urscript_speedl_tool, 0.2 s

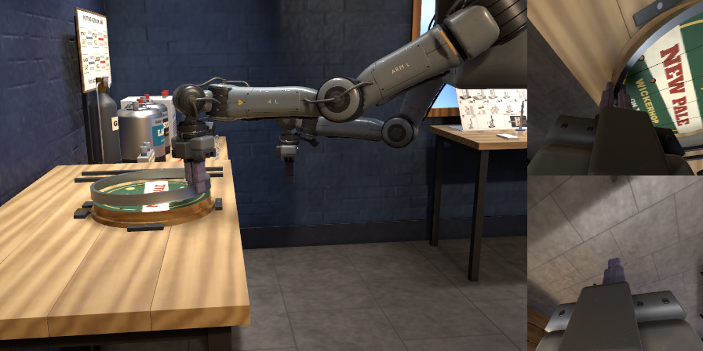R 83 429 1737, 0 100 0, 19 0 98, 0. L -165 314 1206, 4 100 -3, -84 5 54, 10. Base. Camera 1208, 0 23 97, 100 2 0

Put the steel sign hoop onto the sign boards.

speedl(in_tool([0.000, 0.000, 0.000, 0.00, 0.00, 0.00]), a=5) # right
rq_move(255) # right
speedl(in_tool([-0.006, 0.001, 0.058, 0.03, -0.03, 0.00]), a=5) # left
rq_move(255) # left
set_base([0.000, 0.000, 0.00])
